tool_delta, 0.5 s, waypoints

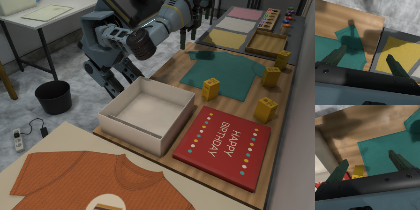R 144 482 1054, 0 100 0, 50 0 87, 110. L 269 501 1392, 0 100 0, 50 0 87, 110. Base. Camera 683, 0 64 77, 100 0 0

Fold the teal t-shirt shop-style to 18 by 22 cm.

R500495524500490500484 L503484521500492500484 B500500500
